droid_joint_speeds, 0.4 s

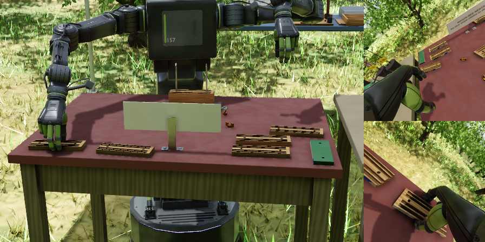R joints 83 49 -99 55 80 -40 25, 654 -438 15, 1 1 -100, 98 -18 1, 51, tips 15 13 125, 24 79 125, 6 78 125, -10 40 64, -21 39 58. L joints 105 83 -84 127 79 -78 46, 409 325 214, -1 -3 -100, -100 -1 1, 69, tips 15 -4 125, 24 -89 125, 6 -89 125, -10 -40 66, -21 -39 59. Torso joints 353. Base. Camera 2235 -167 616, -94 7 -32, 8 100 -2

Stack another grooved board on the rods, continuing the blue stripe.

[0.10, 0.06, 0.02, 0.12, -0.04, -0.12, 0.05, 0.64, -0.001, 0.008, -0.003, 0.000, -0.011, -0.003, 0.001, -0.009, -0.002, 0.000, 0.000, -0.008, 0.001, 0.002, -0.006, 0.00, 0.00, 0.00, 0.00, 0.00, 0.00, 0.00, 0.27, 0.000, 0.000, 0.000, 0.000, 0.000, 0.000, 0.000, 0.000, 0.000, 0.000, 0.000, 0.000, 0.000, 0.000, 0.000, 0.000, 0.000, 0.000, 0.000]
